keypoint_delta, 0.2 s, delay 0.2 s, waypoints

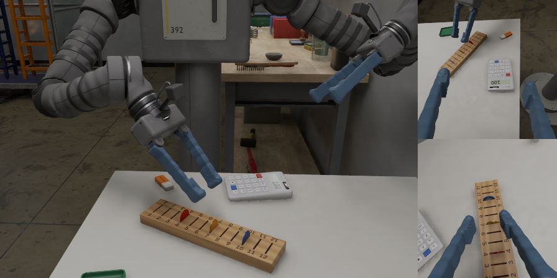R -10 340 593, 60 71 -37, -52 -1 -85, 42. L 245 216 757, -76 63 -18, 0 29 96, 124. Camera 445, 0 39 92, 100 0 0

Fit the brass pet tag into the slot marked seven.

R484478517500500501501500501 L500500500
